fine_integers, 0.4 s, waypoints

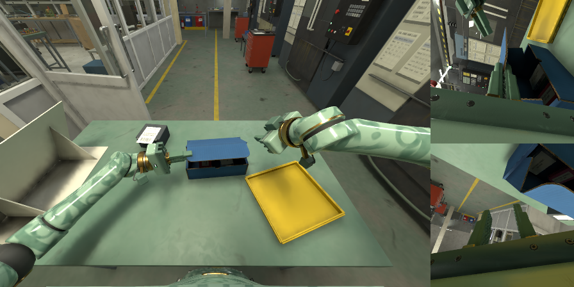R 486 -157 237, 72 21 -66, -58 70 -41, 37. L 446 88 174, 19 -98 0, -3 -1 -100, 2. Base. Head 0 46. Camera 137 0 551, 69 0 -72, 0 -100 0
48644,-15675,23698,-9581,20914,-1568,3726,44618,8828,17386,-2372,21301,-21452,229,0,0,0,-8,8033

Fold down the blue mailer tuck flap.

47585,-10201,23881,-13116,20634,-2473,4474,44836,8872,16035,901,19824,-19870,228,24,78,-11,14,8029
